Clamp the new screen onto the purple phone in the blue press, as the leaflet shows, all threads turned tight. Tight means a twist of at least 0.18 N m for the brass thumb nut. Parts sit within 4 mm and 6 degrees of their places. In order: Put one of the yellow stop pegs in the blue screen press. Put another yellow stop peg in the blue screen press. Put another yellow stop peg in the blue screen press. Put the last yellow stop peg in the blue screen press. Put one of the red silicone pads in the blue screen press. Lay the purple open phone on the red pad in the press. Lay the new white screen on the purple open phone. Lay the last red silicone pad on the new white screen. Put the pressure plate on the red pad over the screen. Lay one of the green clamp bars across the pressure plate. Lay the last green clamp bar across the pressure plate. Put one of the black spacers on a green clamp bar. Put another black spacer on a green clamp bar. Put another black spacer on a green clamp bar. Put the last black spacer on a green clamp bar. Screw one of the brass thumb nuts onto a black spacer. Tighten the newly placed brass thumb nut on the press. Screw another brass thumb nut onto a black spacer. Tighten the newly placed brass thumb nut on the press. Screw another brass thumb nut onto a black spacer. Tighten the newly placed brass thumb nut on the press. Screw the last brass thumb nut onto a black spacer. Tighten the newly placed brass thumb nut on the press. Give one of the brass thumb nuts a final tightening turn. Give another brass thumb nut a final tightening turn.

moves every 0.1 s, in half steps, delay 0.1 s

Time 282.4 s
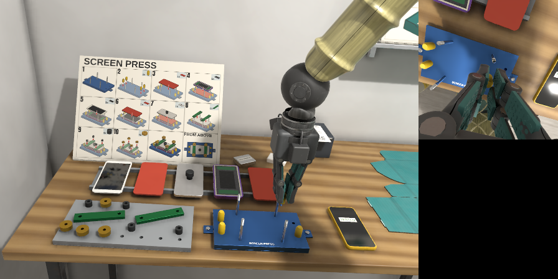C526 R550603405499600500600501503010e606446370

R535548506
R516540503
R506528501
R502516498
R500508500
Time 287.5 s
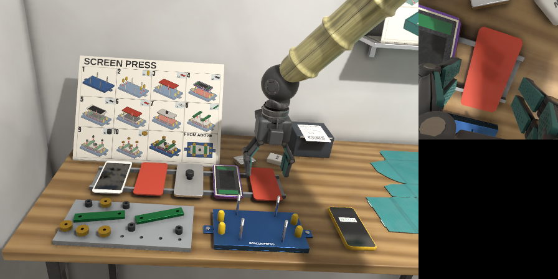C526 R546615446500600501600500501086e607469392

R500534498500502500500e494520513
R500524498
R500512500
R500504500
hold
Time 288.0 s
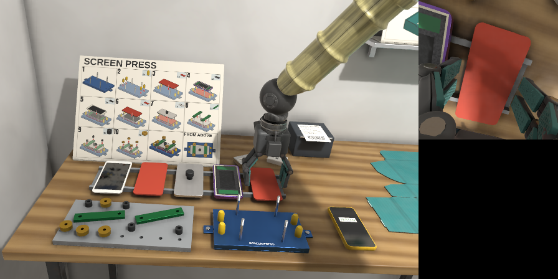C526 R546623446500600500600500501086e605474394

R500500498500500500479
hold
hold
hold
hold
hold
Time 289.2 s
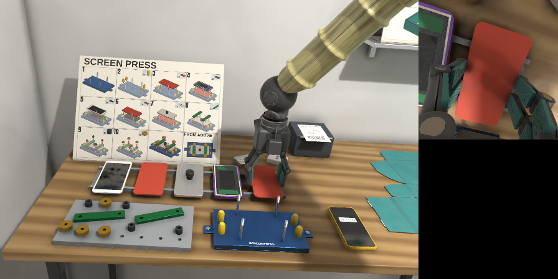C526 R546620445500600500600500502073e606472393

R487424445500436500500e555464475
R484446424498416500500e560478484
R482470414498406500500e550490490
R479488407498404500500e539498496
R478498401498404500500e530504501
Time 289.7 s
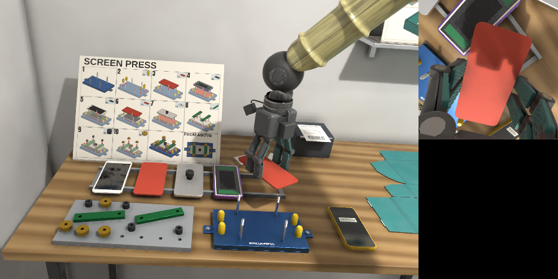C526 R543603430500600501580500560073e619463387

R480498403498406502500e526506504
R482500412498414502500e519508507
R484504424498426502500e511510508
R487510445498452500500e501510508
R492514466500476500500
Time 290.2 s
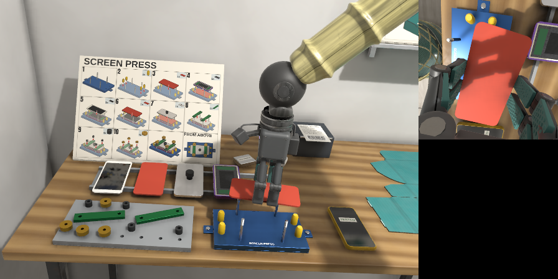C526 R538604406500600500510500600073e624464388

R497512483
R499508492
R500504498
hold
hold
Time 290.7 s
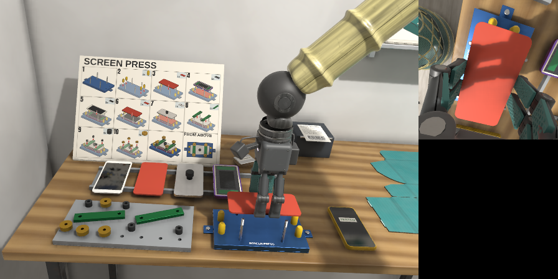C526 R537606401500600500499500600073e622465388

hold
R498508500
R498516502
R498520502
R500518500
R500512498
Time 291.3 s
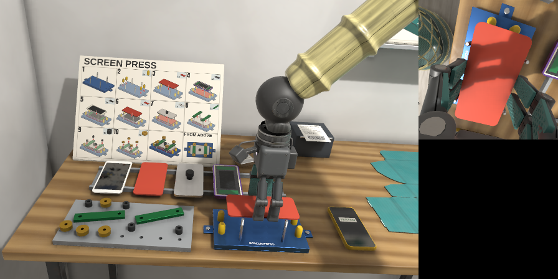C526 R537609401500600500499500600073e620466389

R500506498
hold
hold
R498500500
hold
hold
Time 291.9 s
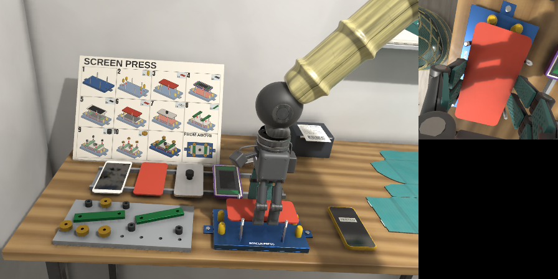C526 R537611401500600500499500600073e619467390

hold
hold
R500504498
R500512498
R500522500
R500528500e490518512
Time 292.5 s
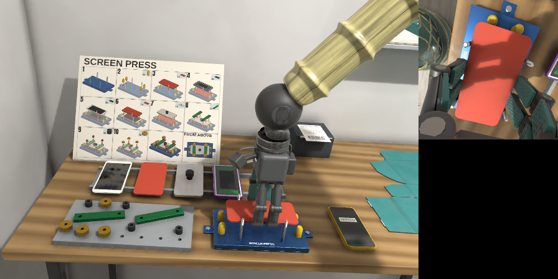C526 R537612401500600500499500600073e618467390

R500524500e494516511
R500518500e493510507
R500514498e491506505
R500514498e491506505
R500514500e491506505
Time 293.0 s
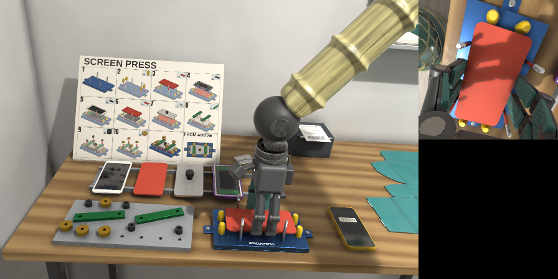C526 R537618401500600500499500600073e615471393

R500516500e491508505
R500514500e491508505
R500512500e491506505
Re494502501
hold
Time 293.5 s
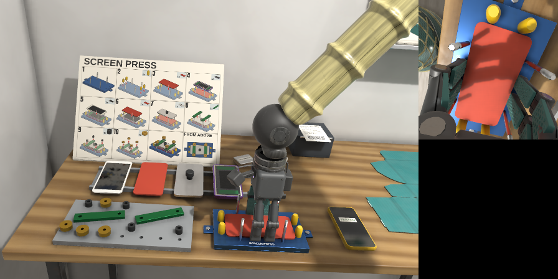C526 R537622401500600500499500600073e613472394

hold
hold
R498502500498500500510
hold
R500502498500500500500
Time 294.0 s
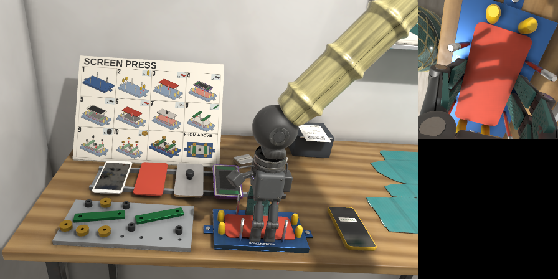C526 R537623401500600500499500600078e613473394

hold
R500496500
R498484500
R498466502500502500500
R497438508500508500500
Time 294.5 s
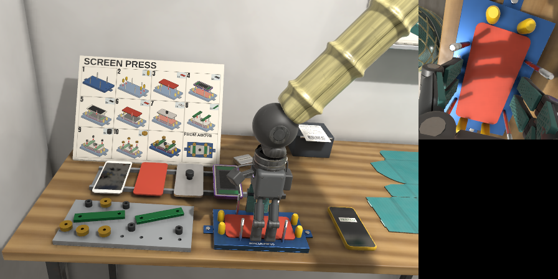C526 R537621401500600500500500600083e613472394

R493414517500520500503e543464475
R486408536500550500500e529460470
R478420559500578500500e501462470
R470448580500590498500
R464472595500592498500
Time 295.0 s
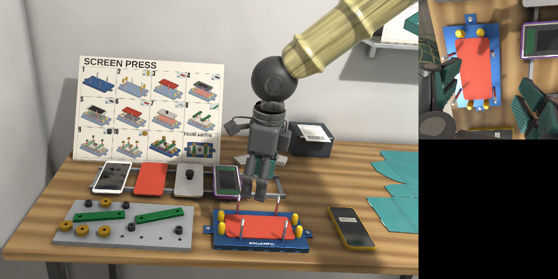C526 R533600411499600500542500591086e619462387

R462492603500592500500e435506503
R462504605500592500500e431518511
R465520598500590498500e423526513
R467536586502584498500e421530513
R475550563502564500500
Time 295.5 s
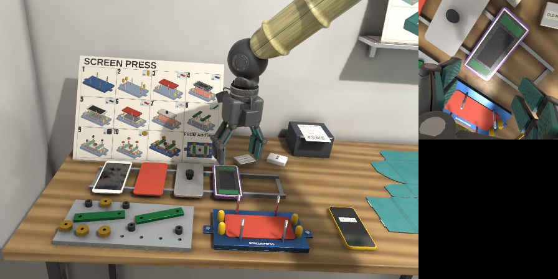C526 R524600438500600499596500528086e602464387

R487556538502542500500
R497550518502520500500
R499536504502506500500
R500520498
R500508498
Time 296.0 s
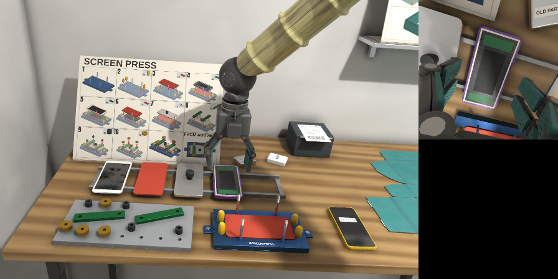C526 R521612445500600499600500500086e590473391

R500502500
hold
hold
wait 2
R500516498
R500532498
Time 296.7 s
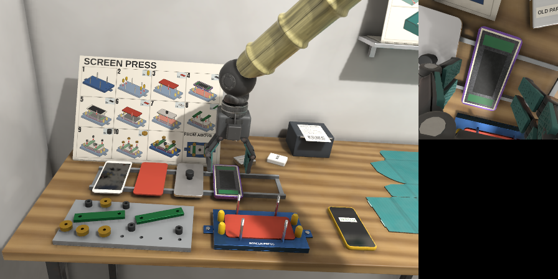C526 R521613446500600500600500501086e590473392

R500542498
R500538500
R500526500
R502514500
R500506500
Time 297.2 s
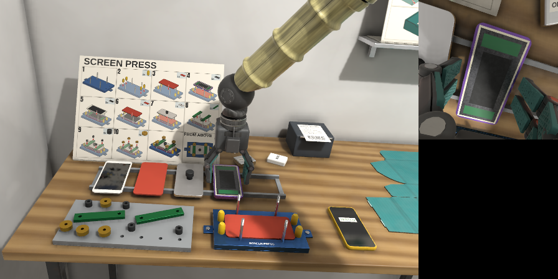C526 R521622445500600500600500501086e587478394

R500502500
R500500498502500500479e506502503
Re506502503
R500498500500500500500
hold
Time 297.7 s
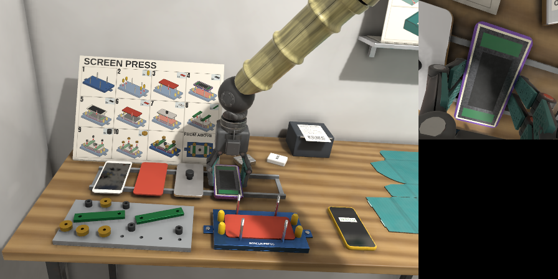C526 R521622445500600501600500501073e587478394

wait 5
R498498498
hold
hold
R500498500
hold
R500490500
